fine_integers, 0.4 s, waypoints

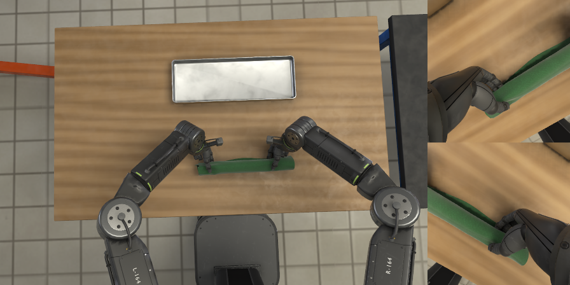R 477 -98 894, -80 23 -55, 57 0 -83, 23, tips 13 20 105, 21 56 106, 5 55 106, -8 36 47, -18 35 43. L 477 111 894, -81 -22 -55, -56 0 83, 25, tips 12 -18 105, 20 -56 106, 6 -55 106, -9 -36 47, -18 -35 43. Base. Camera 474 90 1939, 8 0 -100, -4 -100 -1
47675,-9754,89411,-16708,-14707,6418,2330,1276,1982,10491,2073,5628,10598,457,5515,10586,-814,3573,4696,-1810,3485,4306,47725,11070,89351,16611,-14823,-6565,2486,1187,-1802,10498,2011,-5573,10616,609,-5524,10625,-889,-3586,4681,-1819,-3476,4278,0,0,0

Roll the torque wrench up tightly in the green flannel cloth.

47773,-9736,89343,-16713,-14701,6411,858,1462,4500,9688,1836,4236,10195,457,4315,10086,-847,3536,4724,-1771,3468,4330,47774,11075,89267,16594,-14834,-6612,993,1390,-4176,9796,1874,-4280,10208,504,-4417,10204,-909,-3608,4647,-1756,-3399,4344,-1,10,3
